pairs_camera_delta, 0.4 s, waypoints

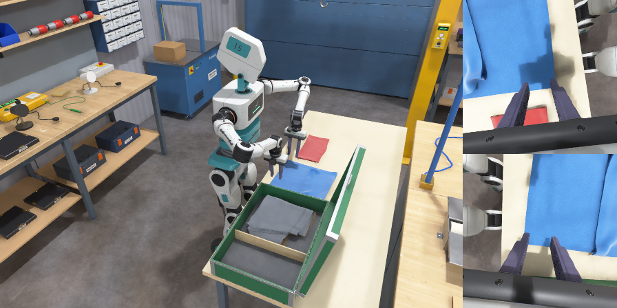R 261 124 1983, 11 74 66, 86 26 -44, 42. L 388 -1 2157, -3 88 47, -86 -26 43, 42. Base. Camera 1319, -4 -82 -57

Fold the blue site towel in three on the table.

R: position x=-4 y=+45 z=+36 rotation rx=+0.0 ry=-0.1 rz=+0.0 | L: position x=-6 y=+46 z=+38 rotation rx=+0.0 ry=+0.5 rz=+0.3 | base forward=+0 left=+0 turn_left=+0.0
